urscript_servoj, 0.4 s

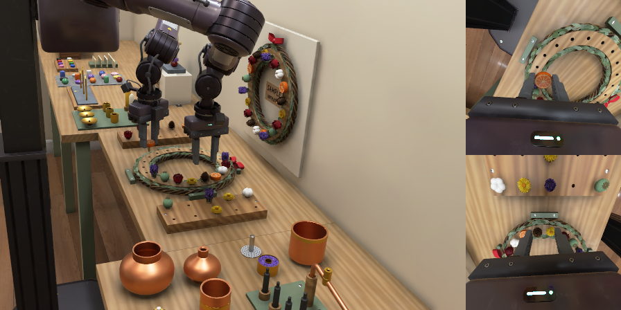R joints 76 42 -111 114 -65 -22 62, 345 -154 117, 0 0 -100, -99 -11 0, 42. L joints 73 6 -116 114 -71 -26 136, 226 -3 115, 0 0 -100, 87 49 0, 31. Torso joints 857. Base. Camera -73 -1307 664, 37 84 -40, 93 -37 7
servoj([1.3231, 0.7413, -1.9349, 1.9862, -1.1414, -0.3784, 1.0869]) # right
rq_move(158) # right
servoj([1.2774, 0.1080, -2.0184, 1.9877, -1.2470, -0.4613, 2.3787]) # left
rq_move(183) # left
set_torso([0.857])
set_base([0.000, 0.000, 0.0000])

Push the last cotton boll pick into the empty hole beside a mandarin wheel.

servoj([1.3457, 0.8265, -1.9040, 1.7593, -1.0972, -0.2420, 0.8409]) # right
servoj([1.2109, 0.0310, -2.0808, 1.8691, -1.1697, -0.4946, 2.3028]) # left
rq_move(255) # left
set_base([0.000, 0.000, 0.0002])
